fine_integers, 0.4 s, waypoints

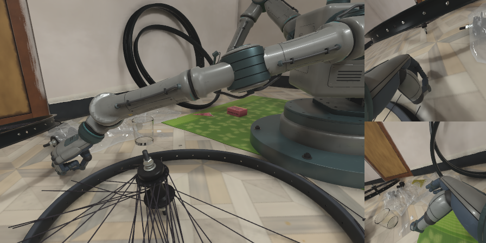R 541 -211 177, 46 74 -49, 84 -54 -1, 93, tips 15 -10 122, 21 103 119, 4 105 123, -13 105 119, -28 102 98. L 787 313 17, 14 -15 -98, -89 -45 -6, 0, tips 18 -40 103, 20 -52 102, 7 -33 77, -8 -29 70, -17 -31 62. Camera 388 819 344, 16 -94 -31, -99 -16 -2
54135,-21058,17714,-20610,-11222,-12029,9310,1484,-973,12204,2127,10340,11906,394,10508,12290,-1255,10538,11946,-2836,10150,9842,78706,31299,1658,26115,-16262,3102,0,1802,-4006,10317,1989,-5209,10200,669,-3349,7687,-813,-2941,7001,-1703,-3069,6186

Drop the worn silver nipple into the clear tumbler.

54138,-21055,17707,-20611,-11217,-12024,9310,1481,-970,12205,2128,10337,11907,393,10506,12291,-1256,10535,11947,-2837,10149,9843,78180,30202,6068,26627,-15769,3379,0,1842,-4201,10204,2064,-4964,10071,664,-3376,7741,-823,-2942,6934,-1610,-3090,6249
